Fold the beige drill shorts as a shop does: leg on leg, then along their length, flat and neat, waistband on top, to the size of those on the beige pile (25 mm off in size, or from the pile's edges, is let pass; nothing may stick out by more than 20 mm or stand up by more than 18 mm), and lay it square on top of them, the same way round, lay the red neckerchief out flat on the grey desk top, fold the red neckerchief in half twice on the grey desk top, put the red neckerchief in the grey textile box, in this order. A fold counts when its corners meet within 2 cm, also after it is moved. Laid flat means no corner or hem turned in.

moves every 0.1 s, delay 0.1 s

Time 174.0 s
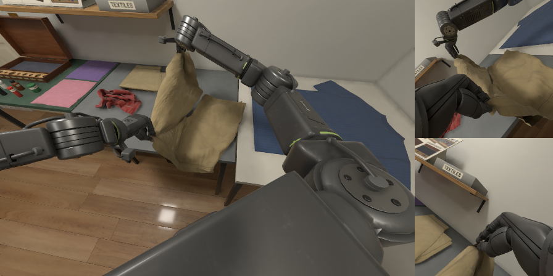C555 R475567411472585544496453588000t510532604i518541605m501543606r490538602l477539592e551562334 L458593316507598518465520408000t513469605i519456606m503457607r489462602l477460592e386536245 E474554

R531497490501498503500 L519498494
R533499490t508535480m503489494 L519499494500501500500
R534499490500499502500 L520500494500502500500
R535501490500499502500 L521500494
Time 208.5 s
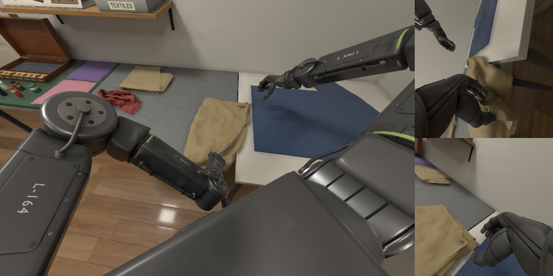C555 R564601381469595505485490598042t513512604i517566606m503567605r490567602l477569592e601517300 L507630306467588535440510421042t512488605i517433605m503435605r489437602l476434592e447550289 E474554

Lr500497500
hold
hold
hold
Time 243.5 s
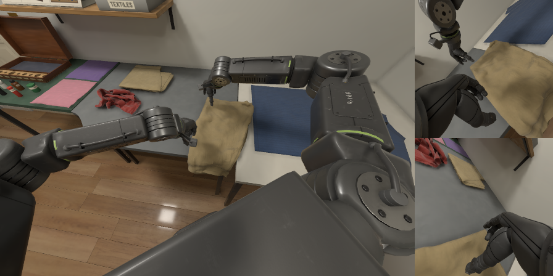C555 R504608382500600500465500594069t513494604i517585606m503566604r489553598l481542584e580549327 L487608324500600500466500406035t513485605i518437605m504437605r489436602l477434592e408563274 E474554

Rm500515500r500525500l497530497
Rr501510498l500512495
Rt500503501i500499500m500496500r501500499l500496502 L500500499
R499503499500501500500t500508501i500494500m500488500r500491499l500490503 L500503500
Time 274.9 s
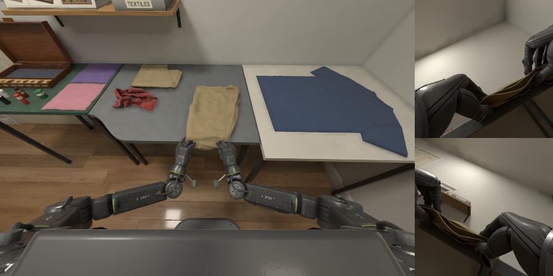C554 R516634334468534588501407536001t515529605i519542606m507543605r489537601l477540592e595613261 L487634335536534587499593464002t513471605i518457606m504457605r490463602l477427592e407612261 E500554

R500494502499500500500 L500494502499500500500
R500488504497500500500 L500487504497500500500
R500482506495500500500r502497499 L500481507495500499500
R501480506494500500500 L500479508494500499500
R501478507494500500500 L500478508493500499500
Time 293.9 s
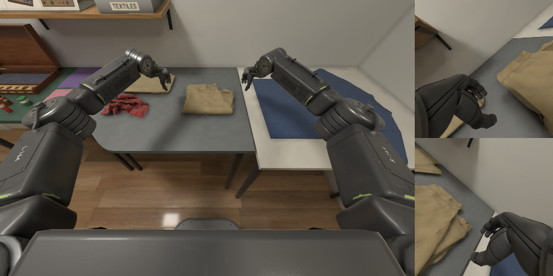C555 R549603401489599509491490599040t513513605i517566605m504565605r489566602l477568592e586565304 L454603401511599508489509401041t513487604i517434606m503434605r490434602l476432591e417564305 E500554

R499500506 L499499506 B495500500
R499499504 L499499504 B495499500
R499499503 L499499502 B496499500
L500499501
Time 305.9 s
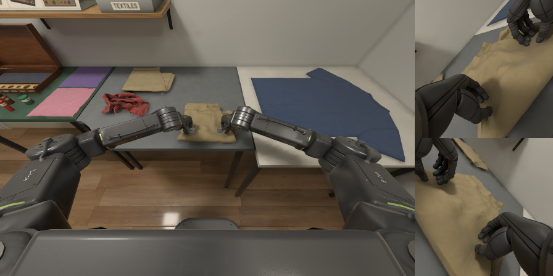C555 R524631351499600501476499597011t513527604i518551606m504551605r489545603l476546592e597586291 L480631350500600501475501403015t512472603i517445604m503444605r490448603l477447592e407583292 E500554

R500502480 L500503479
R500502480 L499503480
R500502481 L499503481
R500502482 L499502481
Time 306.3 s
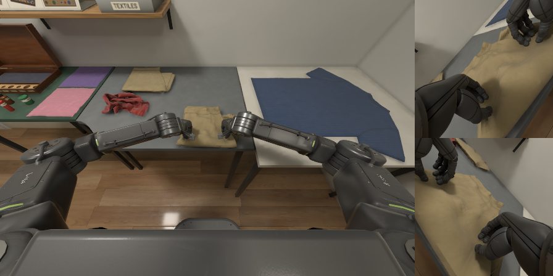C555 R524631345499600501476499597011t513527604i518551606m504551605r489545603l476546592e598587289 L480631344500600501475501403015t513472603i517445604m503444605r490448603l477447592e405584290 E500554

R500502483 L500502482
R500502483 L500503483
R500502484 L500503483
R501502485 L500502484
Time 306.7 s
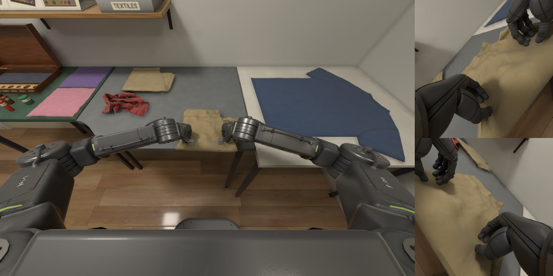C555 R524631340499600501476499597011t513527604i518551606m504551605r489545603l476546592e600588287 L480631339500600501475501403015t513472603i517445604m503444605r490448603l477447592e403585288 E500554

R500502486 L500502485
R500502490
L499503494
hold
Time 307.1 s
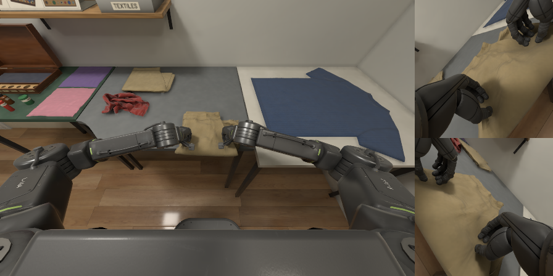C555 R524631336499600501476499597011t513527604i518551606m504551605r489545603l476546592e601588286 L480631335500600501475501403015t513472603i517445604m503444605r490448603l477447592e402585287 E500554

hold
L500502498
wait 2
R501494498504502502500 L499494498504498497500
R501486497507504505500t500494501i500504501m500505501r500506501l499506502 L499486497508495495500t500508502i501494502m500495501r500495500l500496501
R501479497511505507500t500484501i500516501m500514501r500517501l498518502 L498479497511494492500t500517502i501486502m500487501r500487501l499486502
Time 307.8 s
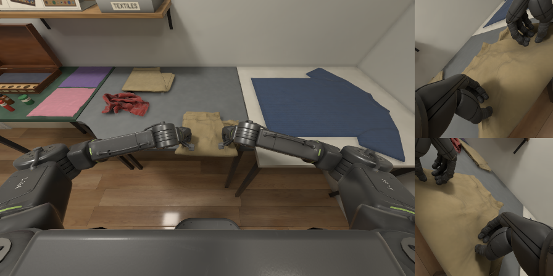C555 R524631335499600501476498597011t513527604i518551606m504551605r489545603l476546592e601588285 L480631334501600501475501403016t513473603i517445604m503444605r490448603l477447592e402585286 E500554

R501476497513506508500t500477501i500524500m500519501r500527500l500525500 L499477497513494491500t500522501i500481501m500482501r500482500l499480500
R501479497515505509500t500481500i500520499m500519499l501523497 L499480497514495491500t500518499i500485499m500485499r500481499l500484498
R502483497516504509500t500489499m500513499l502514497 L499483497516496492500t500510499m500491499r500487499l502491498
R502487495517502508500r500507499l502506498 L498487495517497492500
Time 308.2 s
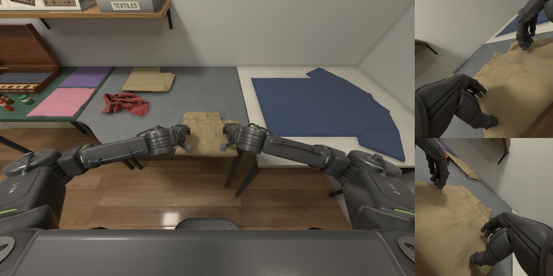C555 R524622335489598519484480597056t513505605i518574606m503572606r489571603l476573592e606589280 L480623334512598519484520403058t512496605i518425606m503426605r489427603l476426592e398587281 E500554

R503490492518501508500 L497489492518498492500l501497499
R504492488519501508500e513507476 L496491489520499492500l500498499e488507477
R505493484521501508500e513507473 L495492486521499492500e488507475
R506494481522501508500 L495494482522499492500
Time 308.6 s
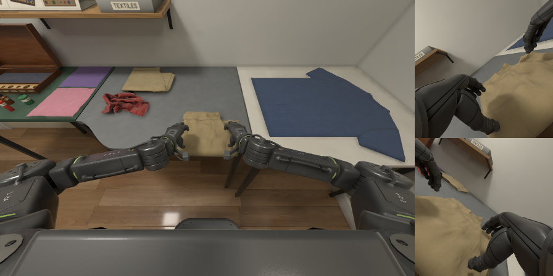C555 R525618333480589540489457590061t513502604i518576606m503577606r489576602l477577591e610592272 L479619332520589540489543410062t512498604i518423605m503423605r489423602l478424591e393589273 E500554

R507495479522501508500 L494495480522499492500
R508497477522501508500 L494497478522499493500l499497499
R507498475522501507500 L494498477522499494500
R506500474521501506500 L494500476521499494500
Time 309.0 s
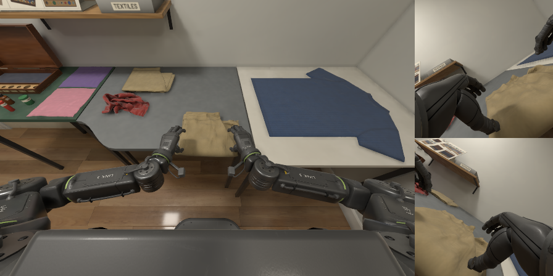C555 R527616327473573563496434575061t513502604i518576606m503577606r489577602l477577591e614596260 L477616326527573562496566425062t512498604i518423605m503423605r489423602l477424591e390593263 E500554

R506503472521501505500 L495503475521499495500
R506508468522500504500 L496508471522500496500e500511479
R505513463522499503500e501509478 L497512467522501497500e502513477
R503517462521497502500e499509479 L498517465521503498500e503515472
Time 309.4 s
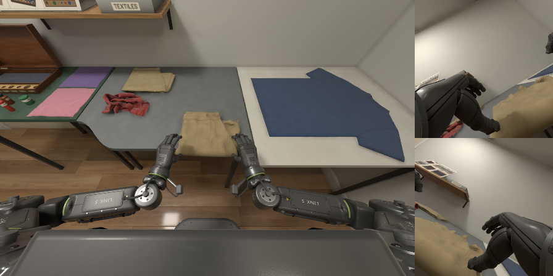C554 R529617318470553579500417556061t513502604i518576606m503577606r489577602l477577591e615599251 L476617318530553579500583444062t512498604i518423605m503423605r489423602l477423591e390597255 E500554

R502520464518497501500e496512476 L498520467518504499500e505516469
R501522471512497500500e494513475 L499522474513503499500e506515472
R500523479507498500500e493513477 L500523482507502500500e508514478
R500525488e491512481 L500525490e509513482
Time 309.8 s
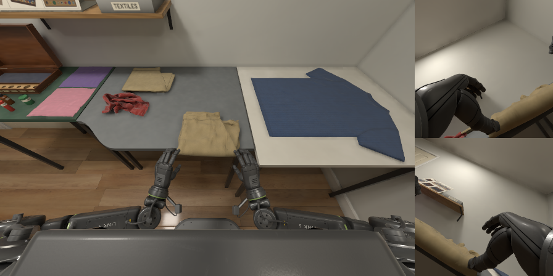C554 R530622307467537587500408539061t513502604i518576606m503577606r489577602l477577591e614602245 L475622309534537587500592461062t512498604i518423605m503423605r489423602l477423591e391601247 E500554

R500526493e490512484 L500525494501500500500e509512485
R500519496 L500518497e507508490
Le504504495
L500502499
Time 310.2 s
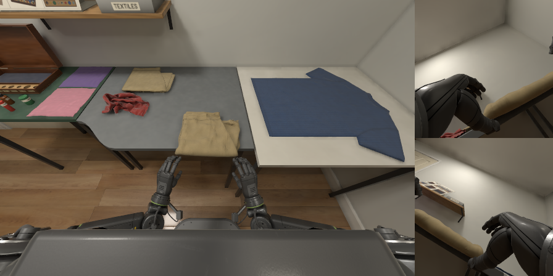C554 R530631304466534588500407536061t513502604i518576606m503577606r489577602l477577591e610606239 L475631306535534587500593464062t512498604i518423605m503423605r489423602l477423591e394606241 E500554

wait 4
R500500500 L500500500
L500500501
hold
R500500500
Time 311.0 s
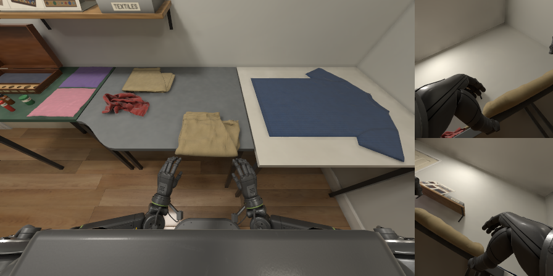C554 R530631304466535587500407537061t513502604i518576606m503577606r489577602l477577591e610606239 L475631306534534587500593463062t512498604i518423605m503423605r489423602l477423591e395606241 E500554

hold
hold
R500502506 L501501505
R499503513 L503503512
R498504520501500501500 L504504518
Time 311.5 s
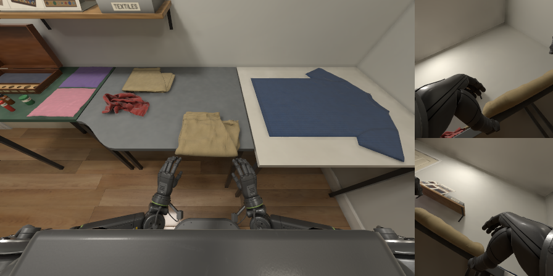C554 R530631305466535587499407537061t513502604i518576606m503577606r489577602l477577591e610606239 L475631307534534587500593463062t512498604i518423605m503423605r489423602l477423591e395606241 E500554

R497504523 L504505522
R497504525 L504504523
R497504526 L504504524
R498503526 L503503524
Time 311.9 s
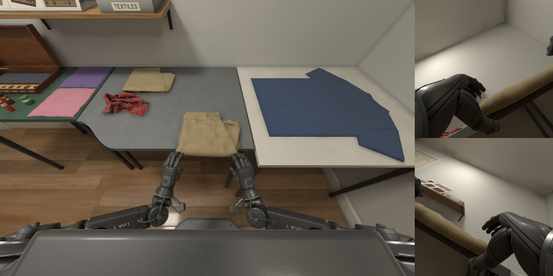C554 R529633312466534588500407536061t513502604i518576606m503577606r489577602l477577591e608608243 L477633314534534587500593464062t512498604i518423605m503423605r489423602l477423591e397608244 E500554

R499502525 L503502523500500501500
R499501523 L502501521
R499500520 L502500518
R500500513 L501500512
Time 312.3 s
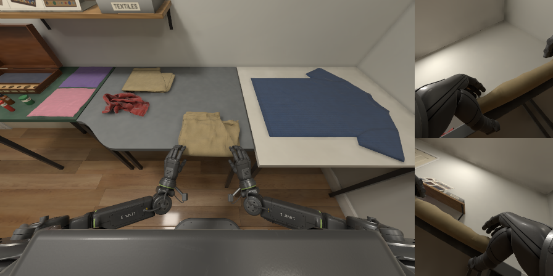C554 R528634323466534588500407536061t513502604i518576606m503577606r489577602l477577591e605610248 L478634323534534587500593464062t512498604i518423605m503423605r489423602l477423591e400610249 E500554

hold
hold
hold
hold
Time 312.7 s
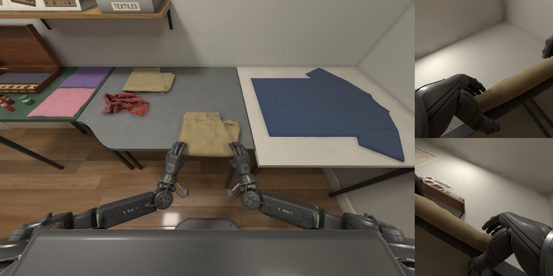C554 R528634325466534588500407536061t513502604i518576606m503577606r489577602l477577591e604610248 L478634326534534587500593464062t512498604i518423605m503423605r489423602l477423591e401610250 E500554

hold
Rt500506500i500497500m500495500r500495500l500492501 Lt500494500i500506500m500505500r500504500l500505501
Ll500505501
Rt500505500i500496500m500495500r500495500l500493501 Lt500495500i500506500m500505500r500504500l500504500
Rt500505500i500496500m500495500r500495500l500495500 Lt500495500i500505500m500505500r500504500l499500499
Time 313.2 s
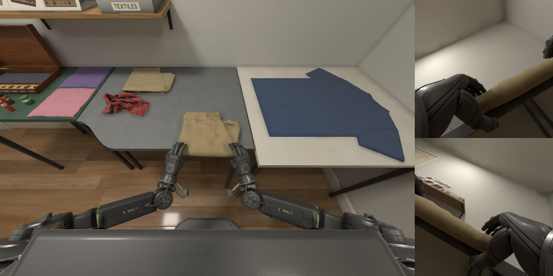C554 R528634325466534588500407536052t513508604i518573606m503572606r489572602l477569592e604610248 L478634326534534587500593463051t513493604i518429605m503428605r489427602l478431593e401610250 E500554

Rt500505500i500496500m500495500r500495500l500495500 Lt500495500i500505500m500505500r500505500l499498498
Ri500496500m500495500r500495500l500496500 Lt500495500i500505500m500505500r500505500
Rt500504500i500496500m500495500r500495500l500495500 Lt500496500i500505500m500505500r500505500
Rt500504500i500496500m500494500r500495500l500495500 Lt500496500i500505500m500505500r500505500l500503500
